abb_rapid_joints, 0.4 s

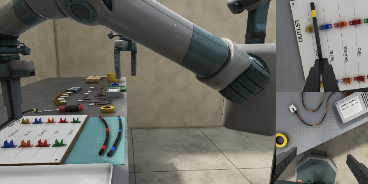R joints 107 11 -82 82 -75 103 -106, 603 13 148, 0 0 -100, 0 -100 0, 128. L joints -48 133 33 69 125 -80 -50, 657 536 72, -1 -1 -100, -82 -57 1, 9. Torso joints 528. Camera 40 837 263, 50 -84 -20, -86 -51 0
T_ROB_R: MoveAbsJ [107.2,11.4,-81.9,82.1,-74.7,103.3,-106.3], vmax, fine, tool0;
T_ROB_R: g_MoveTo 128.0;
T_ROB_L: MoveAbsJ [-48.5,133.5,32.7,68.9,124.9,-79.9,-50.5], vmax, fine, tool0;
T_ROB_L: g_MoveTo 8.5;
Set_torso [528.1];

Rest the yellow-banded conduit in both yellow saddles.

T_ROB_R: MoveAbsJ [107.2,11.4,-81.9,82.1,-74.6,103.3,-106.3], vmax, fine, tool0;
T_ROB_L: MoveAbsJ [-51.7,134.6,33.5,64.6,125.2,-79.2,-52.8], vmax, fine, tool0;
T_ROB_L: g_MoveTo 0.4;
